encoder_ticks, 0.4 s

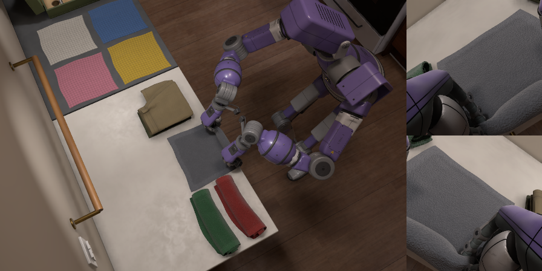R joints 82 26 -54 99 38 -93 54, 548 -64 838, -22 4 -98, 98 0 -22, 4, tips 16 31 126, 28 51 125, 5 50 126, -12 47 121. L joints 82 30 -53 101 40 -92 52, 548 94 839, -21 -3 -98, -98 0 21, 3, tips 17 -34 125, 25 -51 125, 4 -53 125, -12 -48 120. Torso joints 375. Base. Camera 958 632 2415, -20 -39 -90, -89 46 0
2986,2338,1428,3175,2479,986,2667,4,16,31,126,28,51,125,5,50,126,-12,47,121,2977,2389,1445,3195,2500,999,2639,3,17,-34,125,25,-51,125,4,-53,125,-12,-48,120,375,0,0,2048

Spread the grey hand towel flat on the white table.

3052,2264,1450,2967,2599,924,2572,0,19,65,112,20,37,118,5,40,121,-12,47,121,3045,2312,1458,2991,2617,930,2548,0,18,-66,111,20,-38,118,5,-45,121,-12,-47,120,375,0,0,2048
